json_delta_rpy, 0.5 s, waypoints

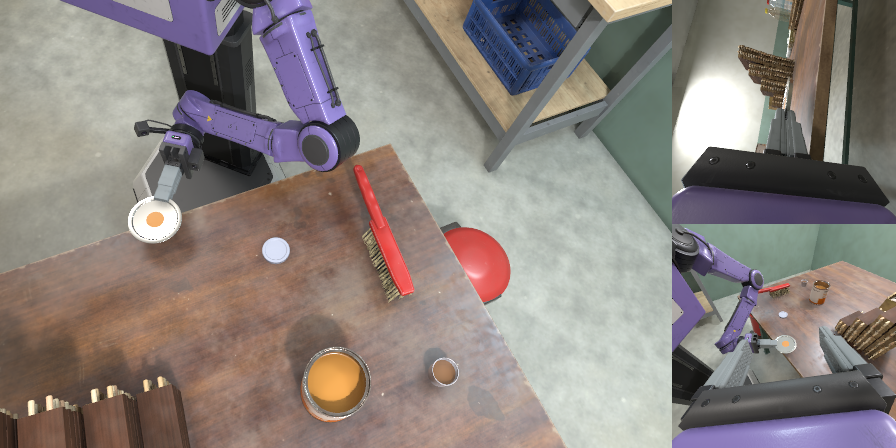R 431 -27 350, -12 89 -44, 95 22 20, 94. L 370 165 45, 98 18 -1, -1 0 -100, 2. Camera 717 552 917, -44 -6 -90, -35 93 11

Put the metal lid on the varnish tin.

{"right": {"position": {"x": -0.1, "y": 0.0, "z": 0.0}}, "left": {"position": {"x": 112.7, "y": 100.9, "z": 136.1}, "rotation": {"roll": -0.3, "pitch": -0.3, "yaw": 17.2}, "grip": 0.00}}
